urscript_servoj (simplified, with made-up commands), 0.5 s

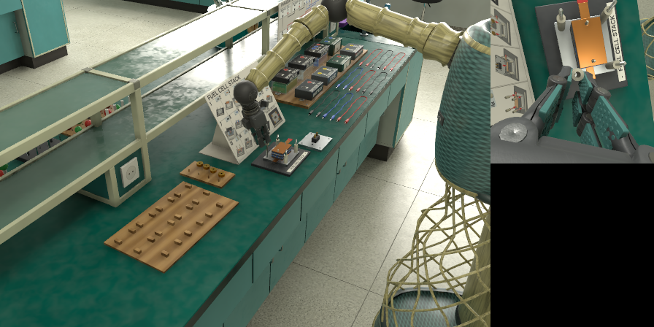R joints 104 34 50 88 107 79 7, 764 -258 943, -27 -21 -94, -62 79 0, 13. Torso joints 759. Base. Camera 674 1484 1934, 8 -84 -53, -100 -9 0
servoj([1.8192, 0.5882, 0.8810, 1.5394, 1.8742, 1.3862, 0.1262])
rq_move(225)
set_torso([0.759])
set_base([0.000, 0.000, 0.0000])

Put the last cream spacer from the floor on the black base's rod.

servoj([1.8070, 0.5842, 0.8785, 1.5303, 1.8699, 1.3770, 0.1236])
rq_move(235)
set_base([0.000, 0.000, -0.0002])
